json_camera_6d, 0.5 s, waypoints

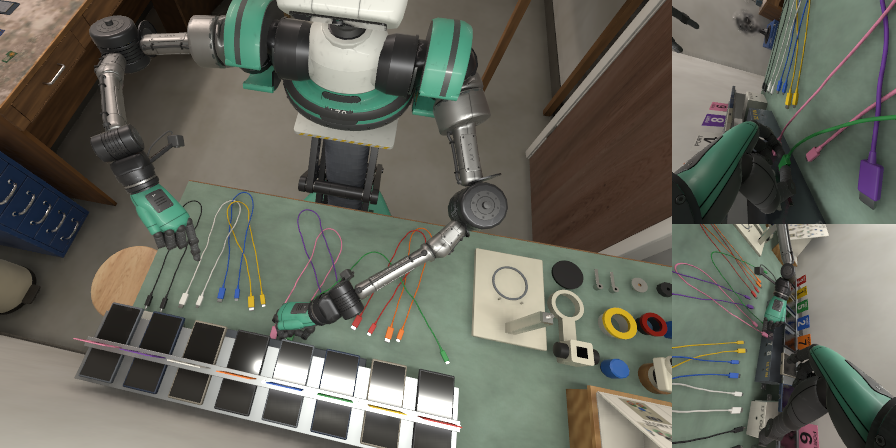R -337 36 725, -22 66 71, 80 55 -26, 72, tips 15 -12 123, 15 105 124, 6 44 74, -10 40 66, -22 38 60. L -111 271 834, -20 80 56, 94 32 -12, 5, tips 18 -33 106, 18 -59 108, 7 -46 63, -10 -43 56, -22 -42 51. Base. Camera 909, 0 -42 -91
{"right": {"position": [-0.337, 0.036, 0.725], "rotation": [0.562, -0.513, 0.649, 0.797, 0.545, -0.259], "gripper": 0.072, "thumb": [0.015, -0.012, 0.123], "index": [0.015, 0.105, 0.124], "middle": [0.006, 0.044, 0.074], "ring": [-0.010, 0.040, 0.066], "little": [-0.022, 0.038, 0.060]}, "left": {"position": [-0.111, 0.271, 0.834], "rotation": [0.275, -0.505, 0.818, 0.941, 0.316, -0.121], "gripper": 0.005, "thumb": [0.018, -0.033, 0.106], "index": [0.018, -0.059, 0.108], "middle": [0.007, -0.046, 0.063], "ring": [-0.010, -0.043, 0.056], "little": [-0.022, -0.042, 0.051]}, "base": [0.000, 0.000, 0.000]}

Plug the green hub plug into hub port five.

{"right": {"position": [-0.337, 0.036, 0.726], "rotation": [0.562, -0.513, 0.649, 0.797, 0.545, -0.259], "gripper": 0.072, "thumb": [0.015, -0.012, 0.123], "index": [0.015, 0.106, 0.124], "middle": [0.006, 0.044, 0.074], "ring": [-0.010, 0.040, 0.066], "little": [-0.021, 0.038, 0.060]}, "left": {"position": [-0.113, 0.276, 0.832], "rotation": [0.249, -0.477, 0.843, 0.949, 0.296, -0.113], "gripper": 0.000, "thumb": [0.019, -0.053, 0.094], "index": [0.023, -0.039, 0.095], "middle": [0.007, -0.045, 0.063], "ring": [-0.010, -0.043, 0.055], "little": [-0.022, -0.042, 0.050]}, "base": [0.000, 0.000, 0.000]}
